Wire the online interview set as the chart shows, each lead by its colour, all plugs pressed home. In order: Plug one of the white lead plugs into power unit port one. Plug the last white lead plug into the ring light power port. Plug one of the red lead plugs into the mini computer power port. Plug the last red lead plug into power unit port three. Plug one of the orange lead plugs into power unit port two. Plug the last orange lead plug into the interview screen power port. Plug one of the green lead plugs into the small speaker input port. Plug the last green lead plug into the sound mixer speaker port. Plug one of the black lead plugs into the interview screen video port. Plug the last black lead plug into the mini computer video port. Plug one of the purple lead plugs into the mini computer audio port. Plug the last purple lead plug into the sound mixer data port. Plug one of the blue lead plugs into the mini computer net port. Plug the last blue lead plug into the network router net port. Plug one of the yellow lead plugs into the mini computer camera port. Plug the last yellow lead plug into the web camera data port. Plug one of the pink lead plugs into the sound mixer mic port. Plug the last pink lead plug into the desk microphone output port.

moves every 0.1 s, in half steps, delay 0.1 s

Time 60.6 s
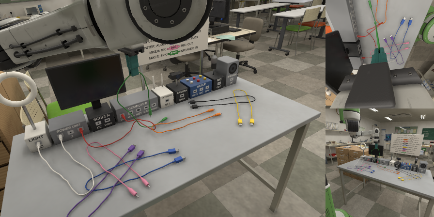C533 R470572422500600500564500423003e417525360

R569514455498536499500
R576516456498538499500e512510527
R581518462500536500500e516508541
R582518471500534500500
R581518482498530499500
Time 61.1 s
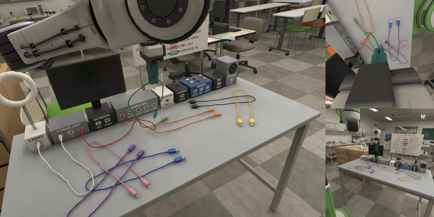C533 R490577411500600500537500407003e420528366

R581518491500528497500
R581518498501526498500
R580518505500524500500
R579518509500520500500
R580520512500520500500
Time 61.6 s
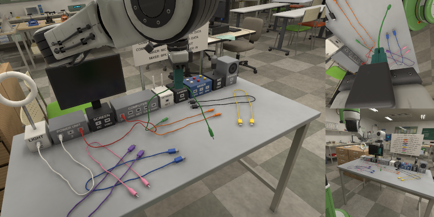C533 R511582410500600499513499401003e431533384

R577520512500520500500
R570522512500518500500e556508555
R539534505501512498500e528512522
R505548504501508498500
R482554501
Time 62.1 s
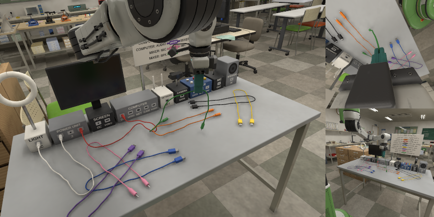C533 R526589412500600500498500400003e445536399

R472556500
R464556500
R462556500
R456556501
R452556500
